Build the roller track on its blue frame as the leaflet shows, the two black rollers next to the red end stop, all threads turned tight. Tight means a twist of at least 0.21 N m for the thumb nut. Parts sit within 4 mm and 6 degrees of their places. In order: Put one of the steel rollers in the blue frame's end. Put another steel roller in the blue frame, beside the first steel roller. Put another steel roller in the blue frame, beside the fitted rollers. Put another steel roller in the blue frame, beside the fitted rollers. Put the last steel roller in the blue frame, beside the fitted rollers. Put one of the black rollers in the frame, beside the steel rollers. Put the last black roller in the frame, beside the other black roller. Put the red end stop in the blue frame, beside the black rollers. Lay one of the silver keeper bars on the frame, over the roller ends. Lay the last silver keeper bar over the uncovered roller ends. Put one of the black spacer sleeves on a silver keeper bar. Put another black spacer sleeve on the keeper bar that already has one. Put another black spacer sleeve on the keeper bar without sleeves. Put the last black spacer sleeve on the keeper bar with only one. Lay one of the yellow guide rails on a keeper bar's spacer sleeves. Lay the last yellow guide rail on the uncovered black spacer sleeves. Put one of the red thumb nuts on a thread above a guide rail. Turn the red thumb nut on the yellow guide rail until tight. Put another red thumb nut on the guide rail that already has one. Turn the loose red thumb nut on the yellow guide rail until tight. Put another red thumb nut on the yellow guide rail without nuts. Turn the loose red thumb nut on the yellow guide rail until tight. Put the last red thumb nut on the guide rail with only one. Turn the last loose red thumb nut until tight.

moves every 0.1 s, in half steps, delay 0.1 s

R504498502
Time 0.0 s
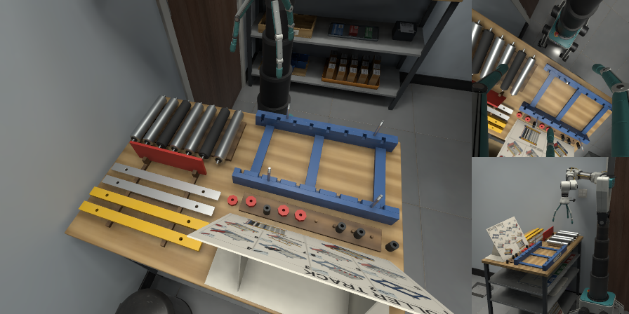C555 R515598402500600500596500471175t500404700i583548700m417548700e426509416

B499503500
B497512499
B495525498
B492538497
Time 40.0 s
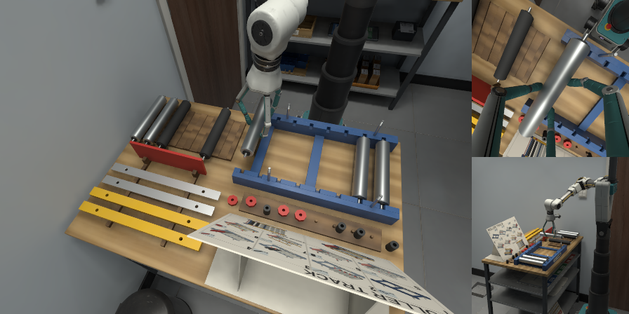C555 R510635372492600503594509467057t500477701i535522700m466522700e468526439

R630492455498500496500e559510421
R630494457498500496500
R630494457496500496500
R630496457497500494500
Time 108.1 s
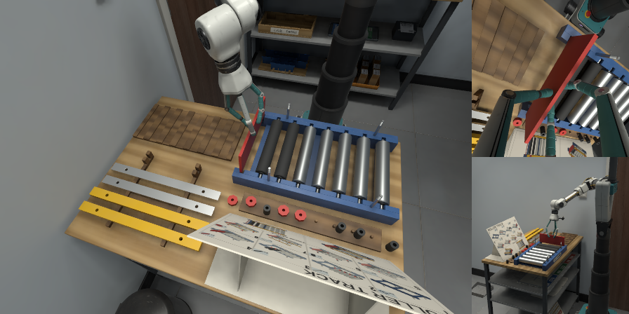C555 R502641375523597491591476467024t500500696i524514700m477515701e460528459

R504528502
R502522502
R502514502
hold
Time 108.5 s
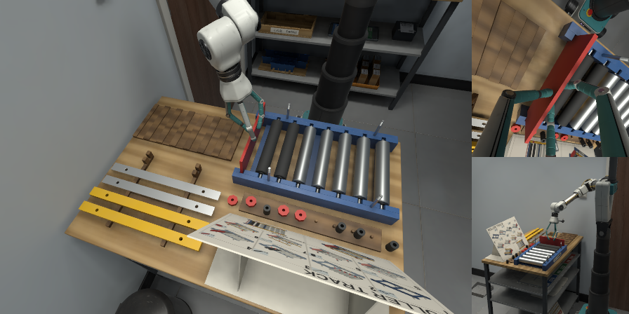C555 R502647375523597491591475467024t500500696i524514700m477515701e461530458

hold
hold
Rt500491502i511506501m489506501
R504498502t500491501i512507501m488507501
Rt500491502i513508502m487508502
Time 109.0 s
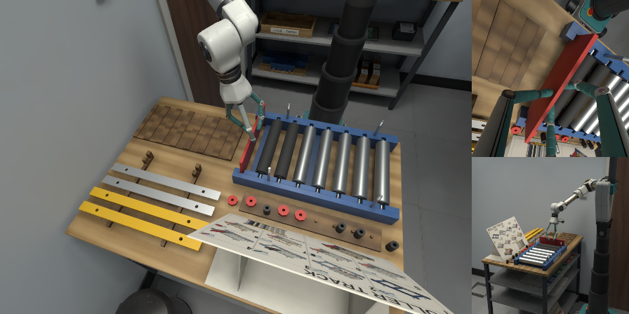C555 R502648375523597491591475467026t500499696i525515701m476515701e461531457

Rt500491502i509506500m491506500
Rt500490501i507504498m493503498
Rt500491501i503501498m496501498
Rt500491500
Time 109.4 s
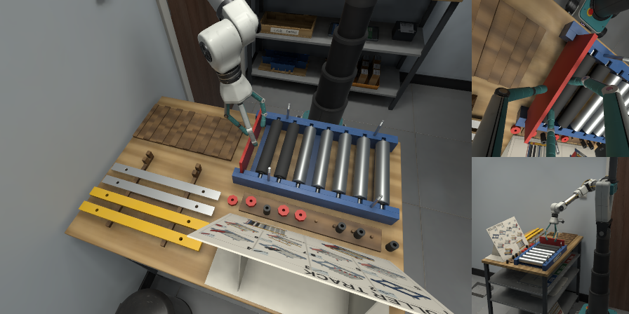C555 R502648375523597491591475467059t500484699i540524701m461524701e461531457

Rm500500499
Rt500497500
hold
hold
R502484500
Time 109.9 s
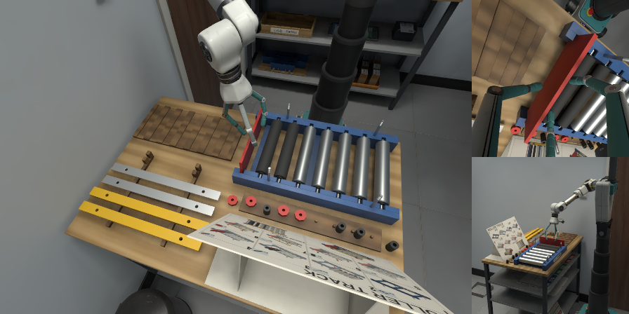C555 R502648375523597491591475467066t500476699i541524700m459524699e461531457

R502470500
R502456500e493476511
R502456502
R504468502
